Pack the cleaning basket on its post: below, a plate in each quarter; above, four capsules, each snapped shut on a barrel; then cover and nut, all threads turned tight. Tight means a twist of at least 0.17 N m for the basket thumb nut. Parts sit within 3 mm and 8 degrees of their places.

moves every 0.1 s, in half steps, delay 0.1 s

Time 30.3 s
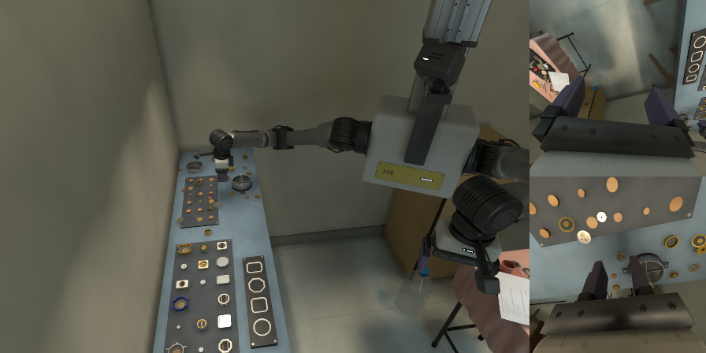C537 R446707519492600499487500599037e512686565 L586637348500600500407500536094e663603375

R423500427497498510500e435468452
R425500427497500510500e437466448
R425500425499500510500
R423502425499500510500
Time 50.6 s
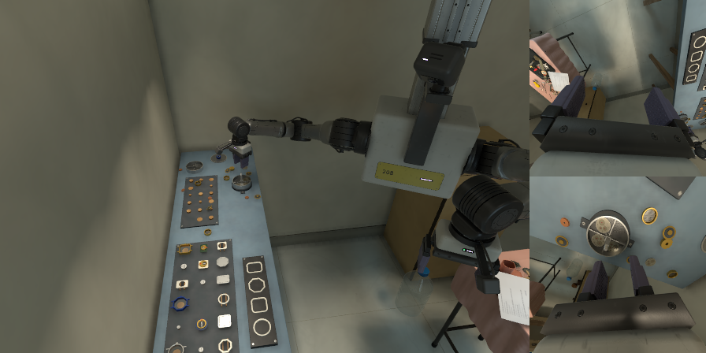C537 R467704546500600500434500575036e537683581 L586637348500600500407500536094e663603375

R516506591500536500500
R515534585500534498500
R513556575502534498500
R509572549502526500500
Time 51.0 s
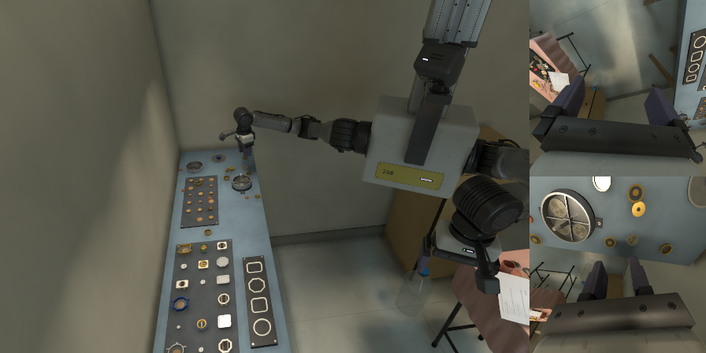C537 R471705566500600499456501590036e547683584 L586637348500600500407500536094e663603375

R504576524500516502500
R501566508500508500500
R500548502
R500526500
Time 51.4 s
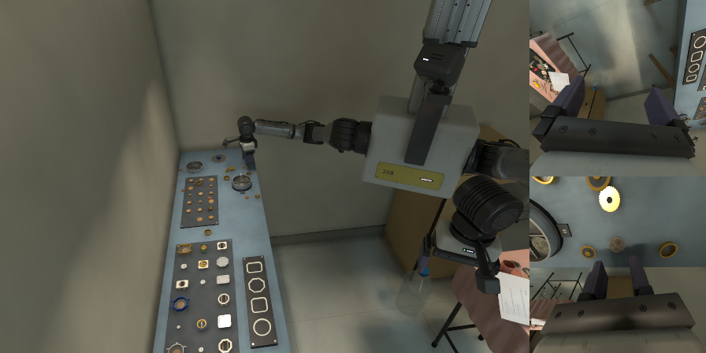C537 R472722573501600500470501595036e552690581 L586637348500600500407500536094e663603375

R500510500
hold
hold
hold
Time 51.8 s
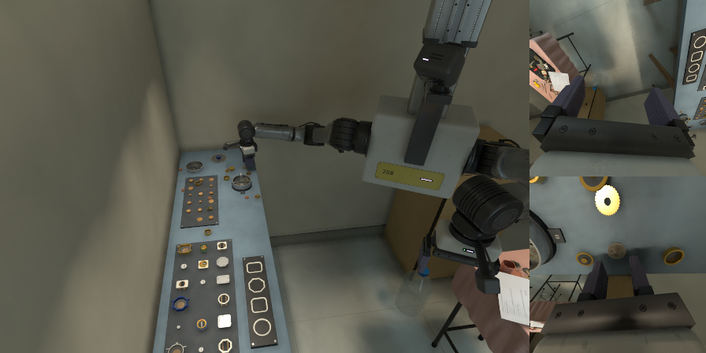C537 R472724573501600500470500595036e552690581 L586637348500600500407500536094e663603375

R500512500
R502524502
R502526502
R502520500500500502488
